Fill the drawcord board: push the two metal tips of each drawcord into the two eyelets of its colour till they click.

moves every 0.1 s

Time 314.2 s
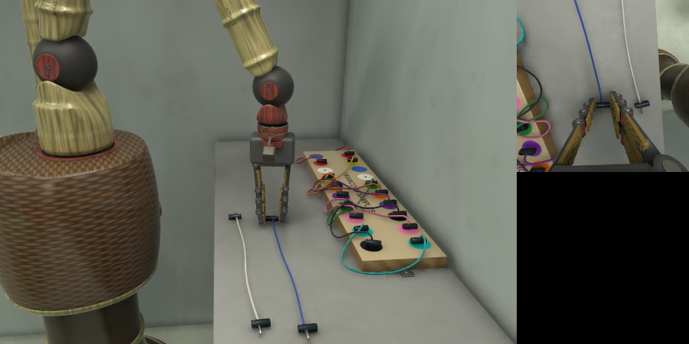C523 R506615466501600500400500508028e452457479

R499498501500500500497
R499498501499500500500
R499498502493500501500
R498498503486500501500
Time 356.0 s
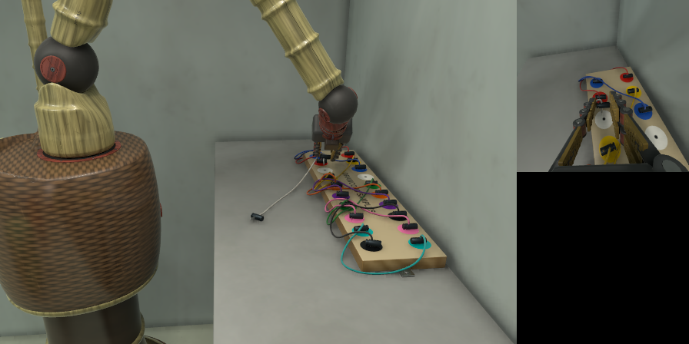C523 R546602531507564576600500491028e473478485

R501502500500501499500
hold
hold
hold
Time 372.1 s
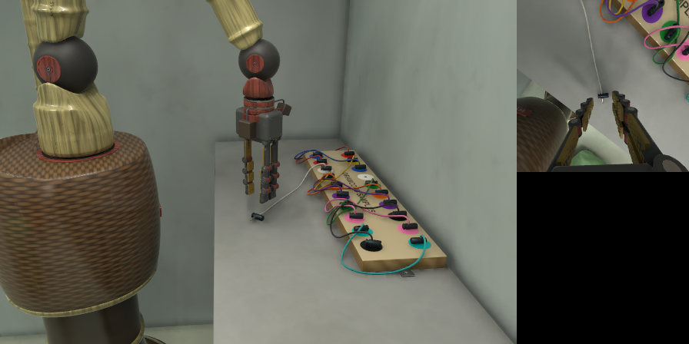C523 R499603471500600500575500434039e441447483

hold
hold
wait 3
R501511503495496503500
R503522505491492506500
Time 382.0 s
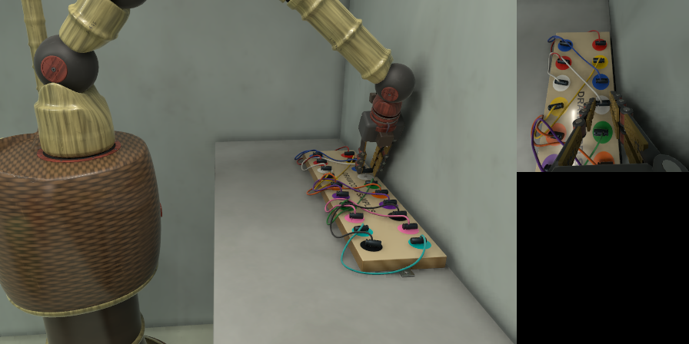C523 R571607516500589545600496508028e485484488

R498500502475501497500
R498501502476501498500
R499502503477501498490
R499502502481501498490
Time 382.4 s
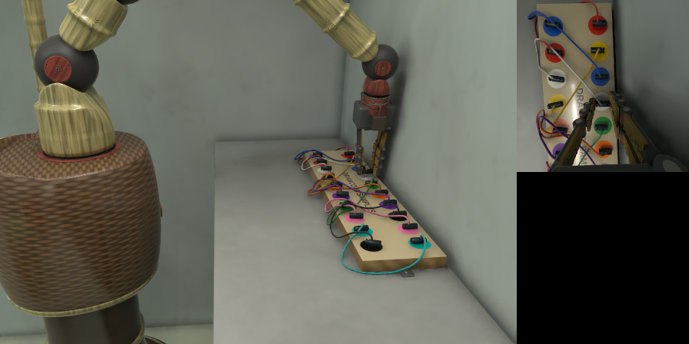C523 R571607516503599514600496507028e482479500

R499503501486500498490
R498503499493500499500
R498504498497500500500
R498504498
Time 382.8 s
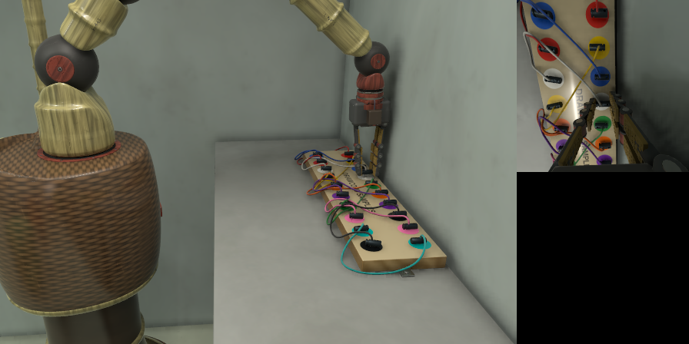C523 R571608517505600501600495508027e481479505

R497505498
R497505499
hold
hold
R498503499500500501510
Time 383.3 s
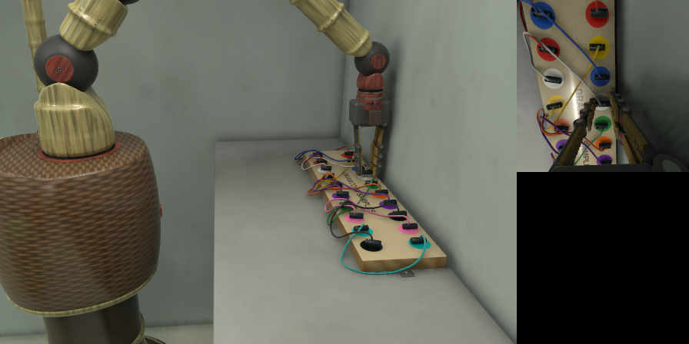C523 R571608517505600500600495508027e482479505

R498501500500500501507
R498500500
R498498500
R497491502
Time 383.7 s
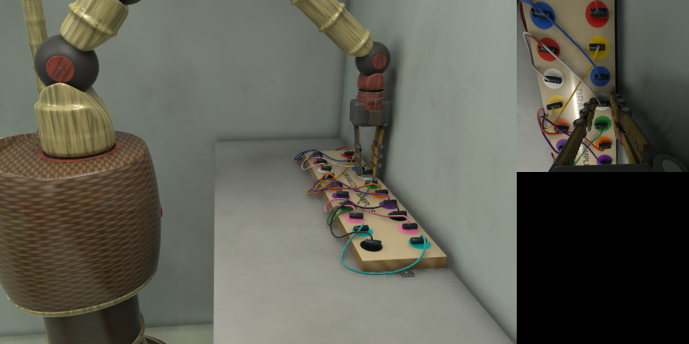C523 R571608517504600500600496508029e482479505

R497483504500500500490
R498483504500500500479
R498491502
hold
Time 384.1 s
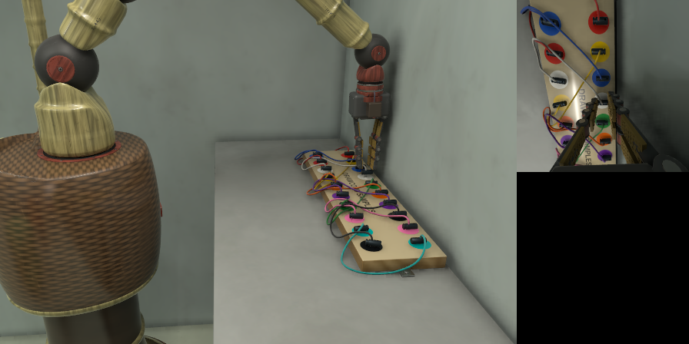C523 R570604519504600500600496508016e480477505

hold
hold
hold
R498503500
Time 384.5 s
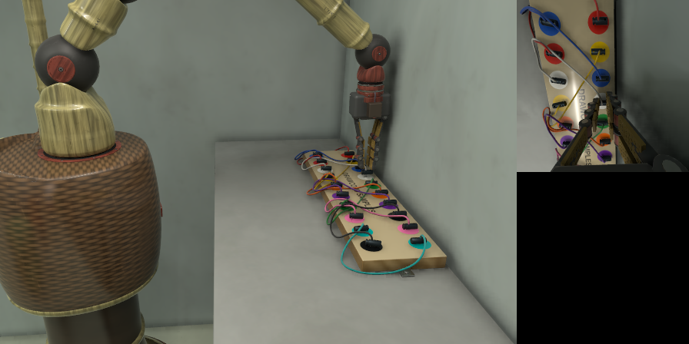C523 R570604519504600500600496508013e480477505

R497509500
R496512500
R496511499
R495515499
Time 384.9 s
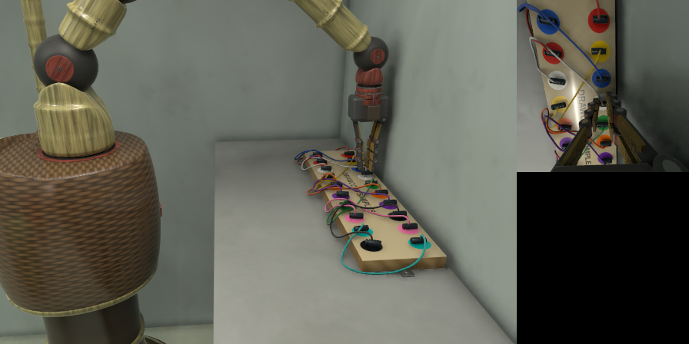C523 R570606519505600500600495508013e481478506

R494517499
hold
hold
hold
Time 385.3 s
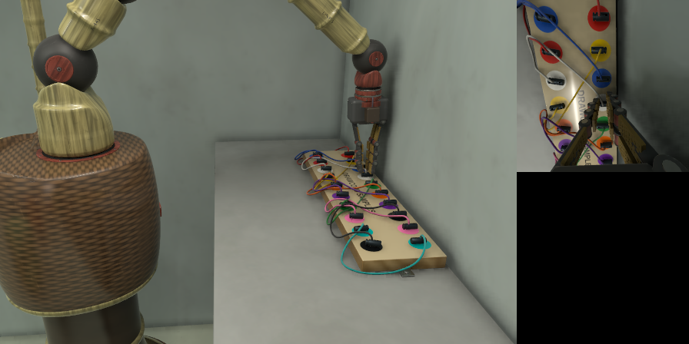C523 R570607518505600500600495508014e481478506

R496505500
R498498500501500501526
R499488500
R497476500
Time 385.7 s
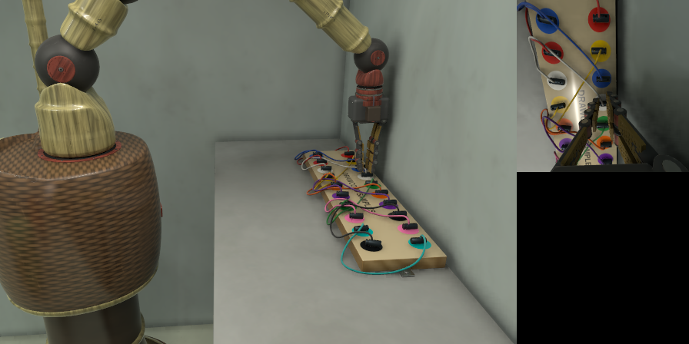C523 R570606519504600500600496508014e480478505

R488458499
R476448498500501500540
R462446497500501501540
R452451496500500502540
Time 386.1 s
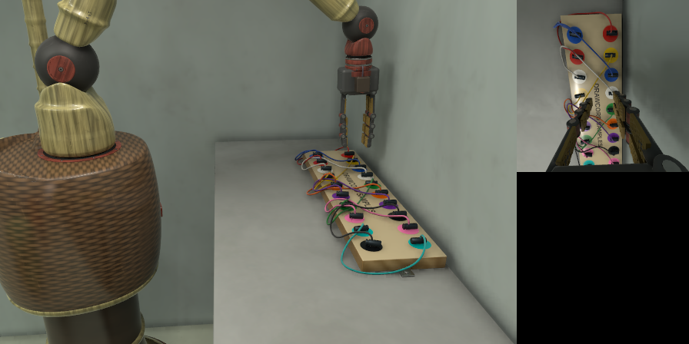C523 R559586518505600501600495507048e469464504

R445458495500500504540
R441463495499500504540
R438467495499500504539
R437469495
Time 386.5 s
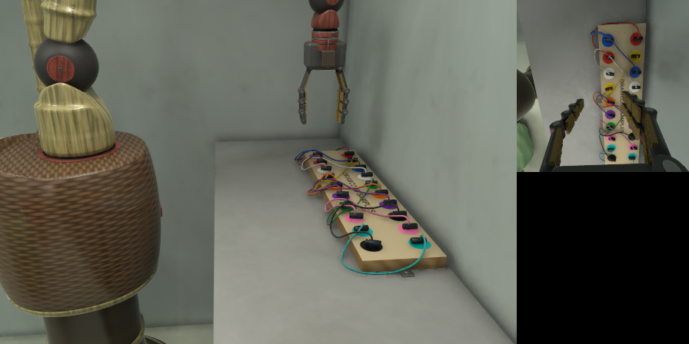C523 R536572516502600500600498507084e449449502

R438472494
R441475494
R449479495
R459483496
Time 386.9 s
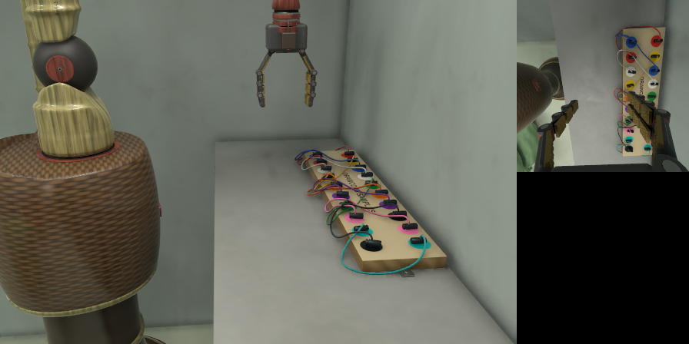C523 R514563515502600500600498507100e428439499

R473488497
R484492498
R492496499
hold
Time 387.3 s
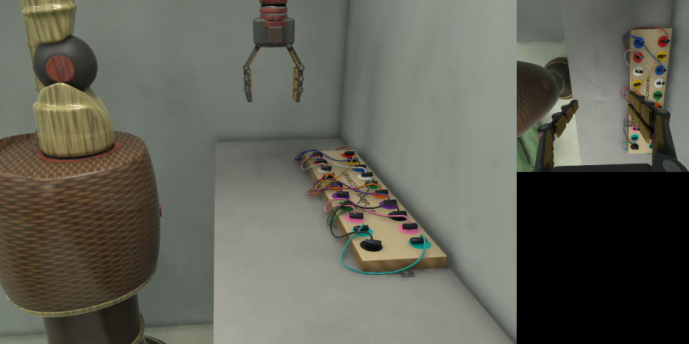C523 R508560515501600500600499507100e420437498

hold
hold
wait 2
R500499498
hold
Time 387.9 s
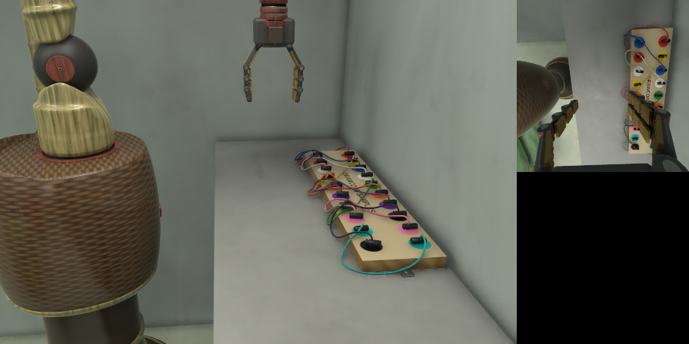C523 R508560514500600500600500507100e420437498

hold
hold
hold
hold
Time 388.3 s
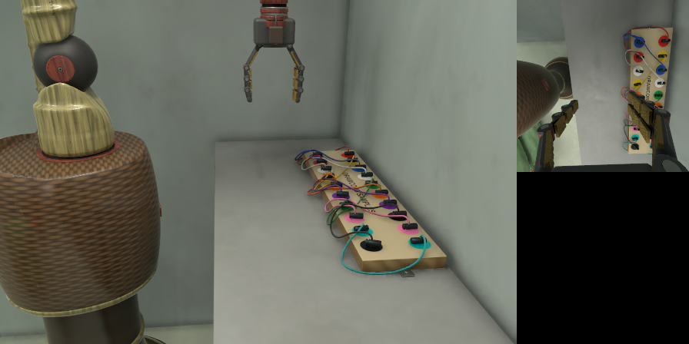C523 R508560514500600500600500507100e420437498

hold
hold
hold
hold
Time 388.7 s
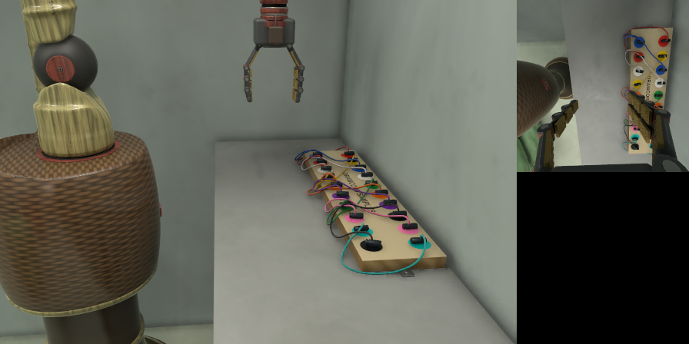C523 R508560514500600500600500507100e420437498

done
